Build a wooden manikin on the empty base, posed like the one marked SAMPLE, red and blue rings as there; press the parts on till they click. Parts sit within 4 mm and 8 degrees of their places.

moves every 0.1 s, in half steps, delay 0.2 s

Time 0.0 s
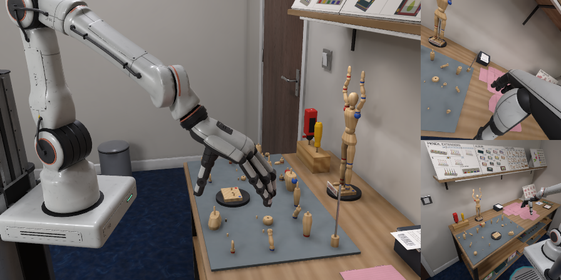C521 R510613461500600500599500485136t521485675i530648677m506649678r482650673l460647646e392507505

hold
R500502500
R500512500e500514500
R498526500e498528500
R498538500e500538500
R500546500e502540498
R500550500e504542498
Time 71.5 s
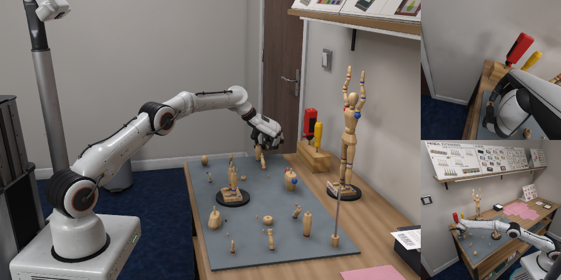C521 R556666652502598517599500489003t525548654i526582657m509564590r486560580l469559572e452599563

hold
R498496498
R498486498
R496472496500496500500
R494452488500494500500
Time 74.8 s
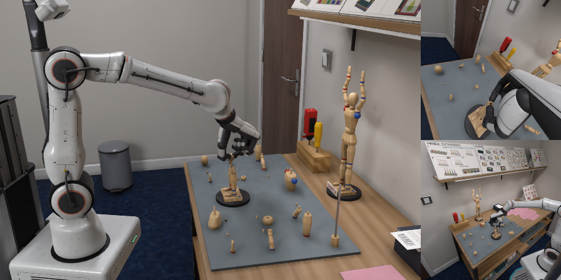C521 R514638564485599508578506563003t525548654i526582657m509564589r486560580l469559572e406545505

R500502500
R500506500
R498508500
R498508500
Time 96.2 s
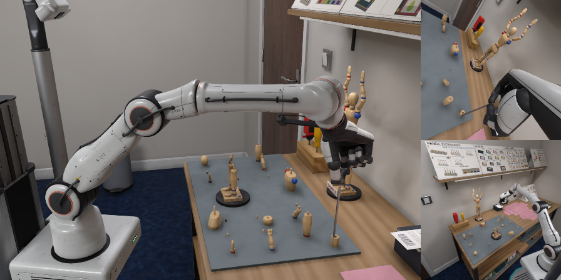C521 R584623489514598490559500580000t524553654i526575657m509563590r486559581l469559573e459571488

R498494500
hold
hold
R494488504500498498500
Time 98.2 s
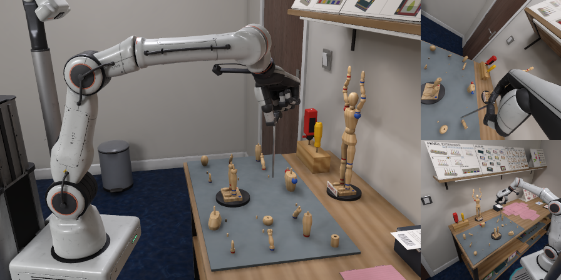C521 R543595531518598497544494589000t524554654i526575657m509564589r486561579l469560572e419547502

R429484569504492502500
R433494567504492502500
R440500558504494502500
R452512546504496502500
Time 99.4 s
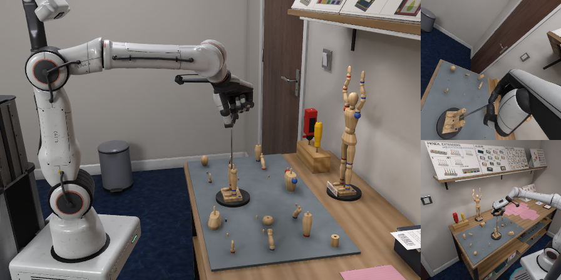C521 R516608560518598503535490593000t524554654i526575657m509564589r486561579l469560572e396545502

R498542498
R498530498
R498518498
R498506498
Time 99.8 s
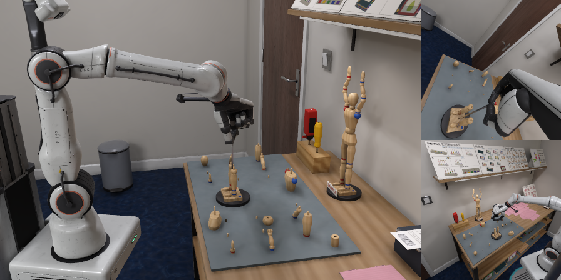C521 R516621560518598504535490593000t524554654i526575657m509564589r486561579l469560572e398545502

R498500498
hold
hold
R502500500
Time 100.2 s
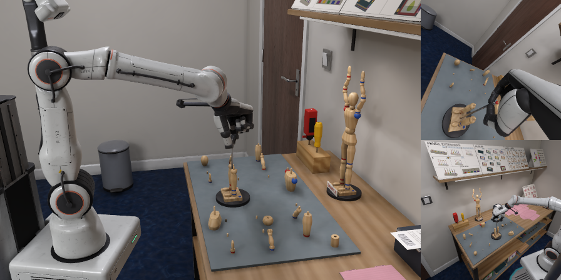C521 R515624560518598504535490593000t524554654i526575657m509564589r486561579l469560572e398545502

R502502502
hold
R500498498
hold
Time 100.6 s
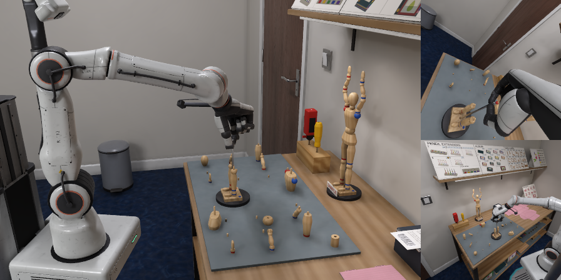C521 R516624561518598504535490593000t524554654i526575657m509564589r486561579l469560572e398545502

hold
R498500500
R498502500
R498504498
R498506498
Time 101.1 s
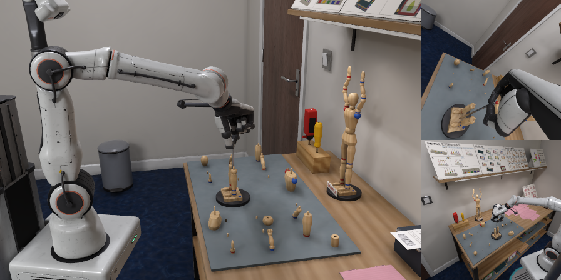C521 R516624561518598504535490593000t524554654i526575657m509564589r486561579l469560572e399545502

R498506498
R498508498
hold
hold
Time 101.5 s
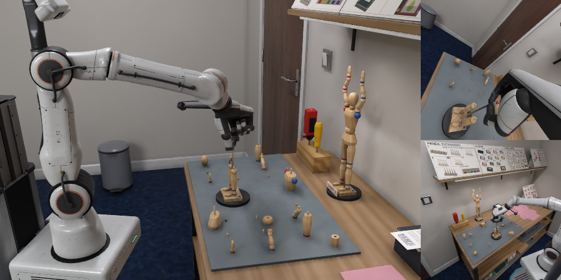C521 R516626561518598504535490593000t524554654i526575657m509564589r486561579l469560572e399545502

hold
R500502500
R500506500
R498506498
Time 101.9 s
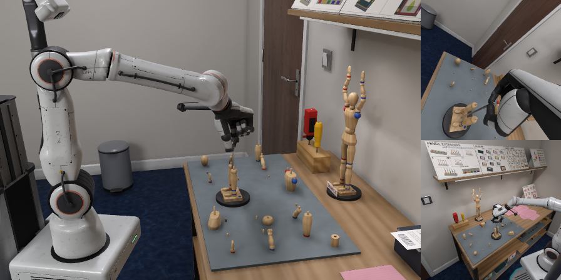C521 R516627561518598504535490593000t524554654i526575657m509564589r486561579l469560572e399545503

R498504498t501505498i501495497
Rt500502499i500498499
Rt500499500i500501500
Rt500499500i500501500
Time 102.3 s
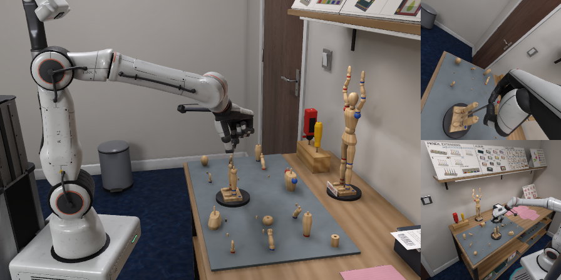C521 R516628561518598504535490593000t524554654i526575657m509564589r486561579l469560572e399545503

Rt500498500i500502500
Rt500498500i500502500
Rt500494500i499507499m500499502r500499502l500499502
Rt500493500i498510499m500499508l500500504
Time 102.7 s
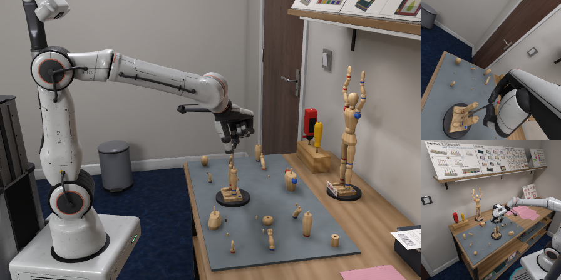C521 R516628561518598504535490593000t524552654i526577657m509564589r486561579l469560572e399545503

Rt500496500m500497510r500497508l500498505
Rm500499510r500498505l502497508
Rt500501500m500500503r500496506
Ri500499500m500500503r500498505l501500502
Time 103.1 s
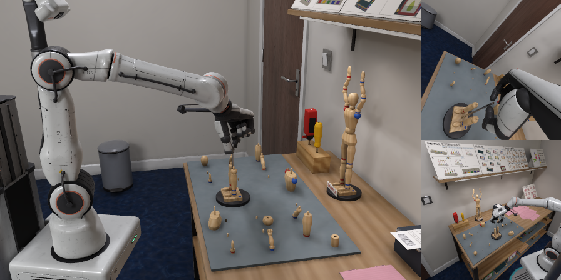C521 R516628561518598504535490593008t524545654i525587656m509562597r486559583l468559576e399545503

R498496498i500499500m499500503l500500503
R498494498r500500503
R498488498m500501503r500501502
R500474498r500501502l501499501
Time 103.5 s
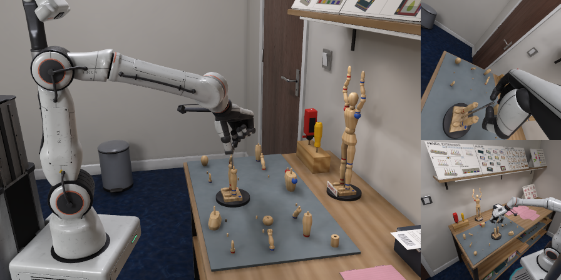C521 R516628561518598504535490593007t524546654i525588657m509561603r486556591l469557582e399545503

R500460498
R498452498
R498448498
R498456498
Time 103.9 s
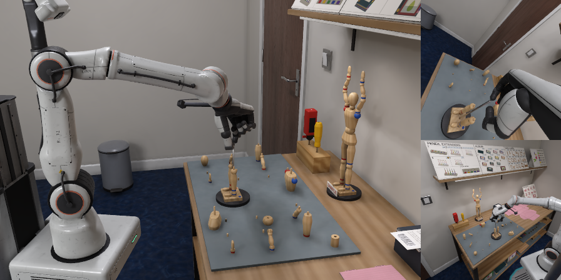C521 R516623561518598504535490593008t524546654i525588657m509562605r486557593l470555585e398545502

R498468498
R500484498
hold
hold
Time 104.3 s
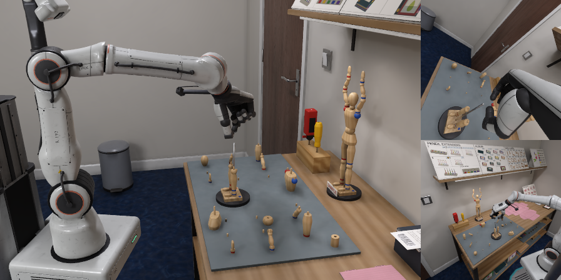C521 R516614560518598504535490593008t524546654i525588657m509562605r486557594l470555585e397545502

R498498500
Rt501500500i500500501
R498498498t518506504i500508504m499499506r500500502
Rt549530498i495553512m497513543r499501524l500499505
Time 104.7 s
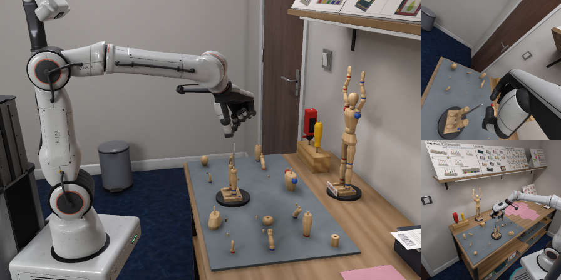C521 R516613561518598504535490593008t524546654i525588657m509562605r486557594l470555585e397545502

Rt562554482i502590498m495573572r495539569l495511541
Rt545570462i510591476m497636540r488612563l482559562
Rt509570452i513555471m501628492r491636516l468606532
Rt486548465i511521483r495598473l479600490
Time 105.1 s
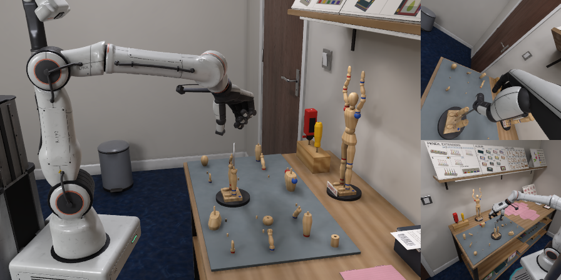C521 R516613561518598504535490593018t576575653i521647669m505583659r485561631l473555600e397545502

Rt486521485m501520485r501526485l493545481
Rt494501502i498486514m500499501r501501498l500512490
Rt498480514i487445537m499439527r502466519l501493506
Rt487460519i488400538m500374505r505399512l510445520
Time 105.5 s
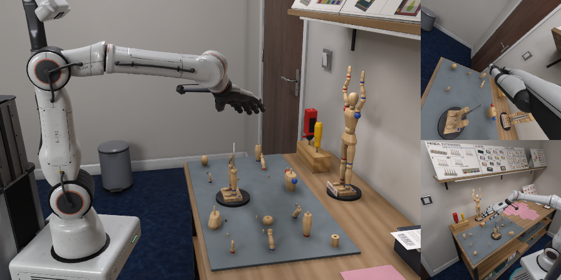C521 R516613561518598504535490593038t583646604i537701640m506711652r475698647l441666628e397545502

Rt471444511i494392517m503371449r509372461l522397493
Rt455439494i499433500m503427435r508413431l522407451
Rt466458492i500475496r504472444l505454445
Rt481479494l506492470
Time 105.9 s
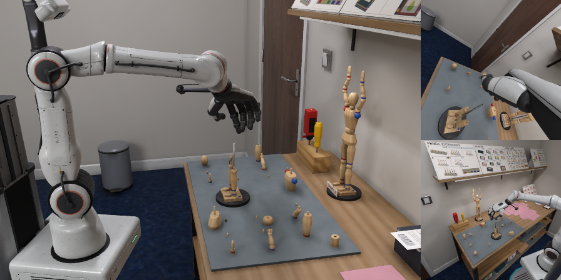C521 R516613561518598503535490593000t565606624i524600683m506580651r482585654l462601645e397545502

Rt494496497i500498499m501499497r500499491l505500492
Rt498498498i500498499m501499497l503501494
R502502504498500506500i500497499m500499497
R504508508498500512500i500497499m500499497
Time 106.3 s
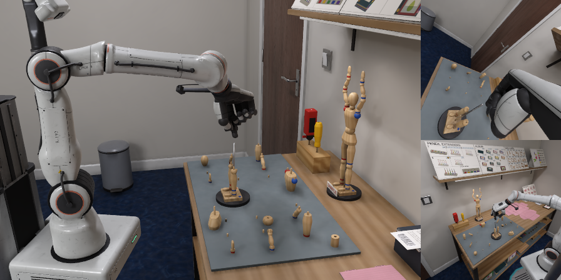C521 R516613561518598504535490593000t531564616i524574678m508561612r486557597l467554589e397545502

R508512512496500520500i500497499m500500497
R508514514496500524500
R506512510496500518500i501494499m500502497
R500506502498500510500m500501498
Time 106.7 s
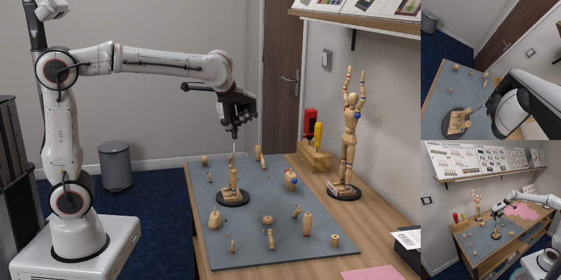C521 R516615562509600502535495593000t530563614i524570677m509560608r486557594l469555585e403545504

Ri500497499
Ri500501501
hold
Ri500502501
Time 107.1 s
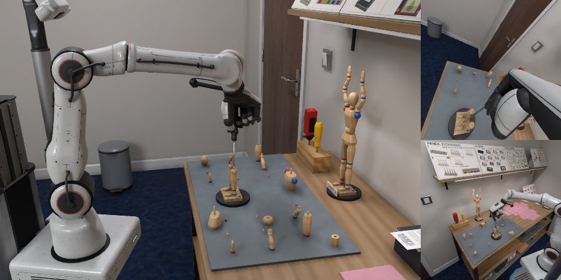C521 R517617564500600500536500593000t530563614i525565676m509562605r486557594l469555585e410546505

hold
R500500498
R500504498
R500506498
R498508498
R496504494
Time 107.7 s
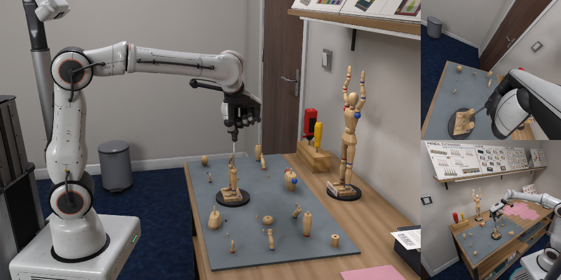C521 R517618564500600500536500593000t530563614i525568677m509562605r486557594l469555585e410546505

R494500490
R494500488
R494500488i499501500
R494500488
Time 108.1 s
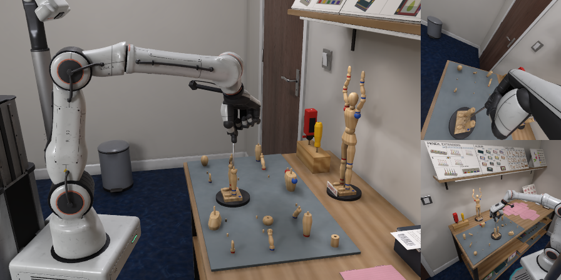C521 R516618563500600500536500593000t530563614i525567677m509562605r486557594l469555585e409546505

R494500490
R494500490i499503501
R494500490
R496506492i499504501
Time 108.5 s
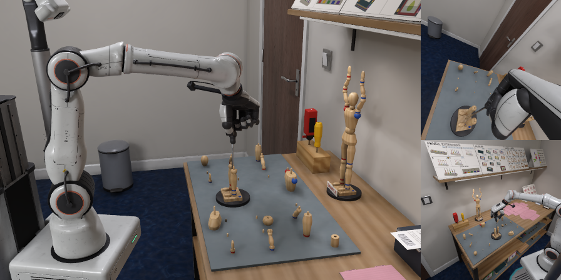C521 R515618561500600500536500593000t530562614i525566676m509562605r486557594l469555585e408545505

R498512496
R500516498i499504501
R500520498
R498520498i499505502
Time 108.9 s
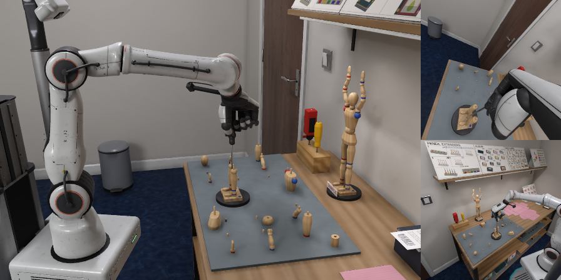C521 R515619560500600500536500593000t530562614i525564676m509562605r486557594l469555585e407545504

R498516498
R498508498i498508502
R498498496i498509503
R498486498i498509503
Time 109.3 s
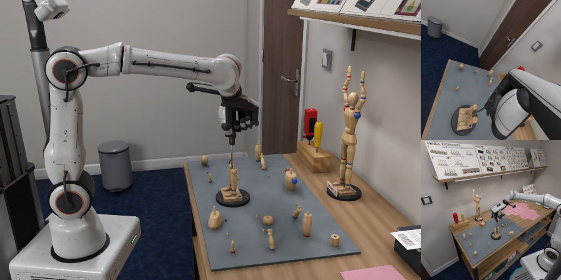C521 R515619560500600500536500593000t530563614i525564675m509562605r486557594l469555585e407545504

R498476498i498508502
R498470500i500499500
R500470498i501496499
R498482498i501497499
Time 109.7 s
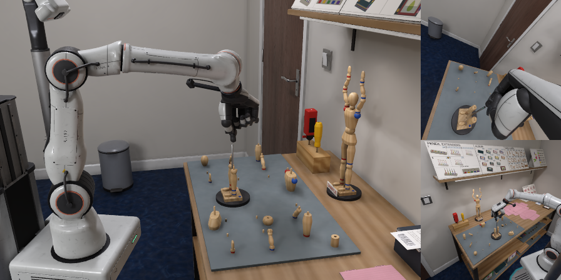C521 R515615560500600500536500593000t530563614i524572678m509562605r486557594l469555585e407545504

R498494498
hold
hold
Rt499500502i499504501m500500501
Rt499499521i499524505m499501516
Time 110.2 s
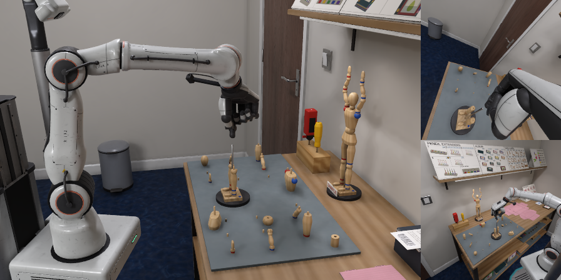C521 R515612560500600500536500593000t530563614i525568677m509562605r486557594l469555585e407545504

Rt495476552i501552506m498513545
Rt493437557i506562501m499554564
Rt494431534i507549495m501582549l501500500
Rt497452506i508528494m502557522
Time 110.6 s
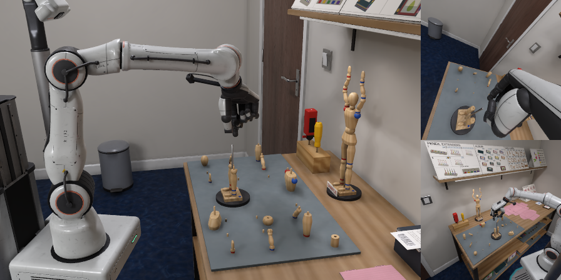C521 R515612560500600500536500593018t527550657i525610683m507569643r486557594l469555585e407545504

Rt499479497m502531502
Rm501513499
Rm500509499
hold
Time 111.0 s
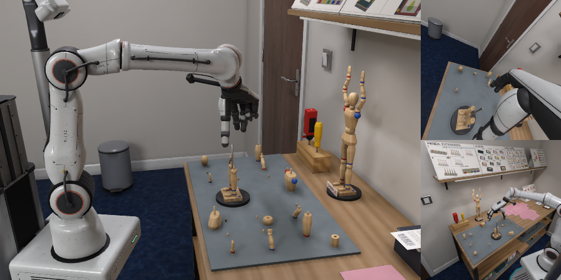C521 R515612560500600500536500593136t522486676i534648677m509643678r486557594l469555585e407545504

R502498494t500505501i500491501m500492500
R508496486500502500500t500511501i500486501m500488500
R520500476500506500500t500515501i500487500m500488500
R530506462500508500500t499512500i500489500m500488500
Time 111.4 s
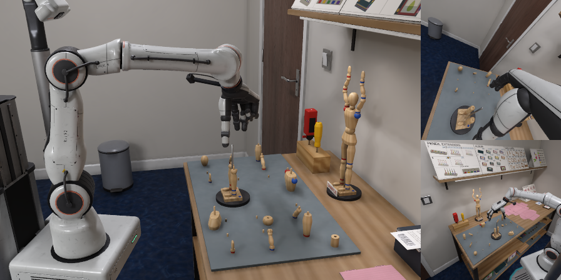C521 R515612559500600500536500593133t522488676i534642678m509644678r486557594l469555585e407545504

R542516450500508502500t499512500i500488500m500488500
R551522438500510500500t500512500i500487500m500488500
R557526432500512500500t500512500i500488500m500488500
R557528430500514500500t500511500i500488500m500488500
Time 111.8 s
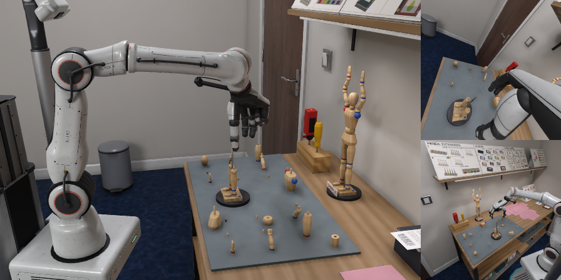C521 R523615550499600500541500591098t521506677i534624678m509627678r486557594l469555585e411546504

R559530428500516498500t500510500i500488500m500488500
R559532426498516498500t500510500i500488500m500488500
R561532427498516498500t500509500i500488500m500488500
R559534430498518498500t500509500i500495500m500488500
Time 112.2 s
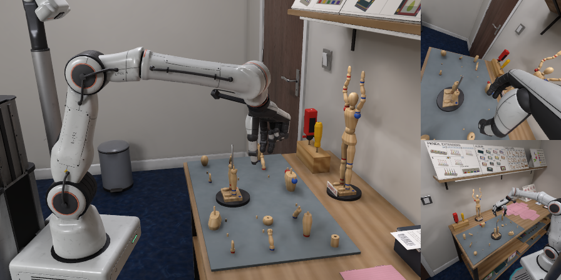C521 R537621535499600501551500586068t521520677i534608678m509611678r486557594l469555585e421548502

R559536428498518498500t500510500i500495500m500495500
R559536428500516498500t500499500i500499500m500499500
R555536434500514498500t500502499i500495499m500498499r500501499l501500499
R552538440498512496500t500502500i500499500m500498500r500501500l501500500
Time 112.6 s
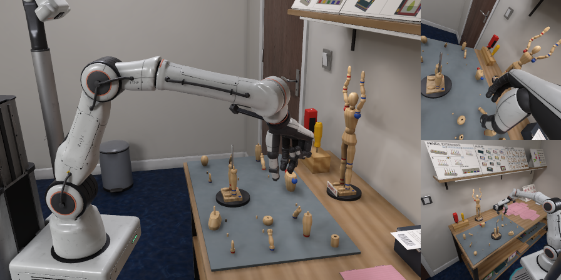C521 R551629519498600501562501579045t521532677i534599678m509599678r486557594l469555585e432552499

R546538446498510496500t500505500
R538536456498508498500t500500501m500501500
R526532468498508498500t500505499i500497499m500497499r500500499l500500499
R516532478t500502500i500499500m500499500r500499500l500501500
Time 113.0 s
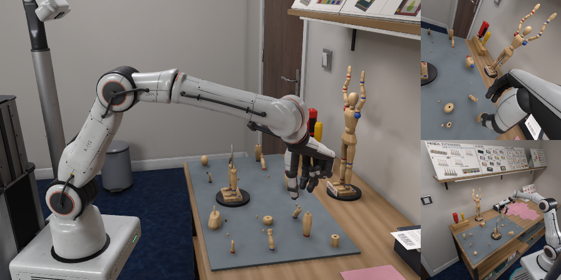C521 R562638506499600501568500573042t521534677i534597678m509598678r486557594l470555585e442557495

R508526488500504496500t500505499i500499500m500499500r500500499l500500499
R502520496t500499501i500502501m500501501r500500501l501500500
R498512500t500499500i500501500
R498504500
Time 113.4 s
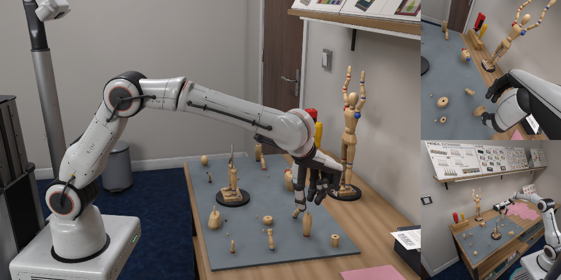C521 R566645502499600501571500571037t521537676i534596678m509596677r486557593l469556584e446560493

hold
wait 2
R498504500
R498510500
R496518502498500500500
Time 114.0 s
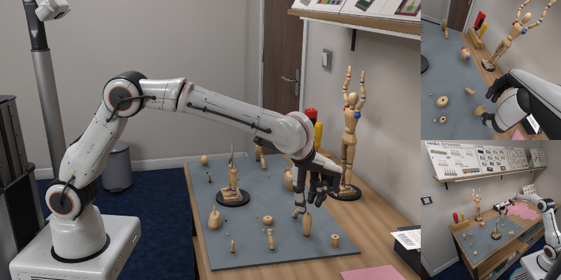C521 R566646502500600500571500571040t521536676i534597678m509597678r486557594l470555584e446560493

R496524502
R498528500
R498528498500502500500
R498522500
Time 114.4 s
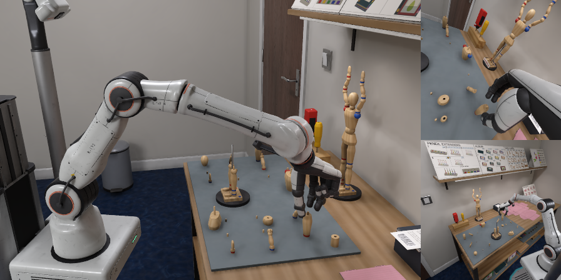C521 R565650502500600500571500571040t521536676i534597678m509597678r486557594l470555584e447560493

R498516500
R498510500
hold
R498500498
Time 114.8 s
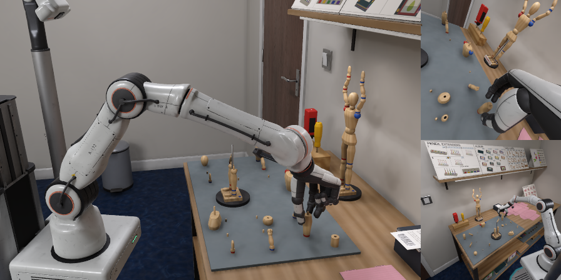C521 R565656502499600500571501570040t521536676i534597678m509597678r486557594l470555584e448561493

Rt500502500i500498500m500497500
Rt500505500i500496500m500494500
R498498500i500496500
Rt500504500i500496500m500494500
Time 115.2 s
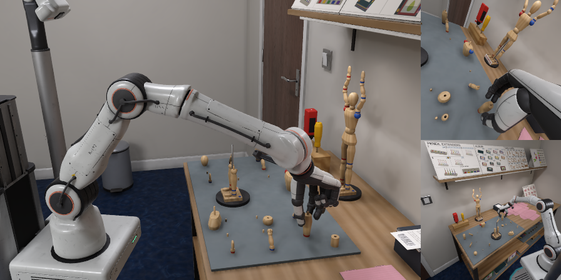C521 R565657502500600500571501570037t521537676i534596678m509595678r486557594l470555584e448561493

Rt500503500i500496500m500494500
Rt500503500i500496500m500494499
Rt500504500i500495500m500494499
Rt500504500i500495500m500495500
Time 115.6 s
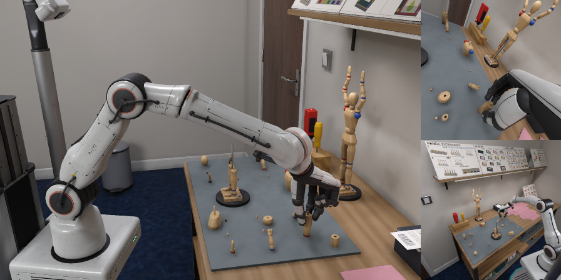C521 R565657502500600500571501570025t521542676i534590678m509587678r486557594l470555584e448561493

Rt500504500i500495500m500496500
Rt500499500i500495500m500501500
Ri500495500
Rt500505499i499499500m500497499r500500499
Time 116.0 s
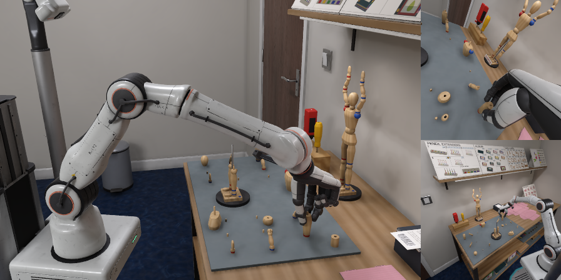C521 R566657502500600500571501570018t522545677i534584678m509583678r486557594l470555584e448561493

Rt501513497i499498498m500494498r500501496l500500498
Rr500500496l501500496
Rt501512497i499495498m500494498r500500496l501501496
R498494500t501513496i499494498m499493497r500500496l501501496
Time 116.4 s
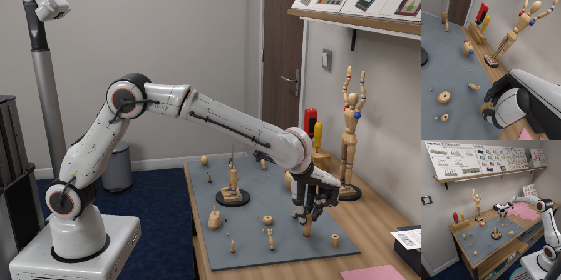C521 R565657502500600500571501570016t522546677i534583678m509583678r486557592l470556583e448561493

R498490500t501514496m499492496r500500496l501501496
R498484500r500501496l500501497
R498478498i499494498m500492497r500501496l500501497
R498474498r500501496l500501497
